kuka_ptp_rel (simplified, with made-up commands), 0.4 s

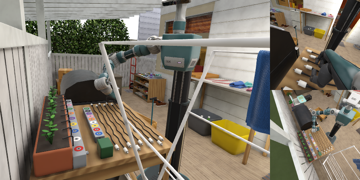R joints 35 64 -66 101 -94 108 72, 272 -342 29, -20 -40 -90, -90 43 1, 9, tips 17 30 106, 18 65 108, 6 43 74, -10 40 66, -22 39 59. Torso joints 810. Base. Camera 1053 484 421, -76 -61 -25, -64 77 6

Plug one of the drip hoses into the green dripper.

PTP_REL {A1 -2.15, A2 -0.72, A3 -1.48, A4 -3.83, A5 -3.19, A6 -3.24, A7 -3.51}
GRIP(9.3)
